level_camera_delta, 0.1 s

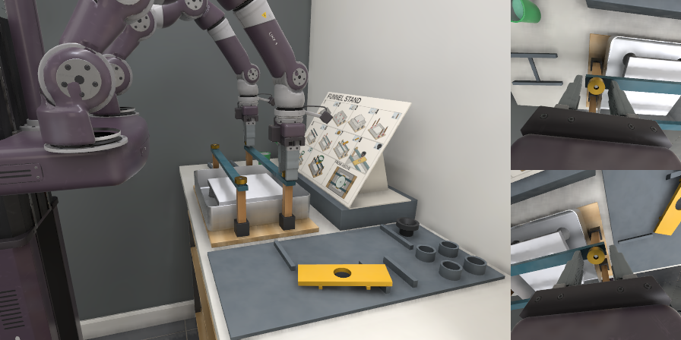R 78 241 766, 0 100 0, 21 0 -98, 49. L -23 240 1122, 1 100 0, 19 0 -98, 49. Base. Camera 406, 0 30 96, 100 1 0

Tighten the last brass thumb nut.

R500500500500500500460 L500500500501500500460 B500500500
